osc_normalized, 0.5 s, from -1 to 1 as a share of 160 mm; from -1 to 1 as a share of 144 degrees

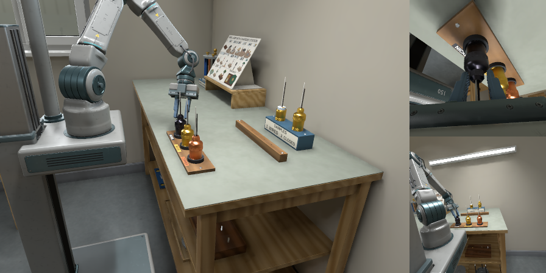R 390 20 100, -25 -43 -87, 86 -50 0, 31. Base. Camera 155 -950 432, 30 87 -39, 95 -32 2

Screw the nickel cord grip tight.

[-0.003, 0.006, -0.001, 0.000, 0.000, 0.229, 0.44, 0.000, 0.000, 0.000]
